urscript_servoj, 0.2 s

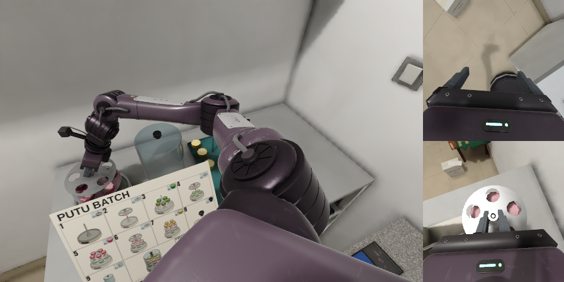R joints 54 54 -54 78 -60 -10 -114, 635 -299 189, 44 29 -85, 55 -84 0, 19. L joints 22 1 15 77 -54 -93 39, 557 263 84, 10 0 -99, 0 -100 0, 110. Torso joints 855. Base. Head -66 45. Camera 90 -76 749, 28 -65 -70, -92 -40 0
servoj([0.9360, 0.9386, -0.9388, 1.3574, -1.0394, -0.1788, -1.9975]) # right
rq_move(210) # right
servoj([0.3756, 0.0254, 0.2663, 1.3389, -0.9499, -1.6264, 0.6857]) # left
rq_move(0) # left
set_torso([0.855])
set_base([0.000, 0.000, 0.0000])
set_head([-1.1567, 0.7794])

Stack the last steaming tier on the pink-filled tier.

servoj([0.9180, 0.9307, -0.9479, 1.3421, -1.0106, -0.1767, -2.0152]) # right
rq_move(157) # right
set_base([0.000, 0.000, 0.0001])
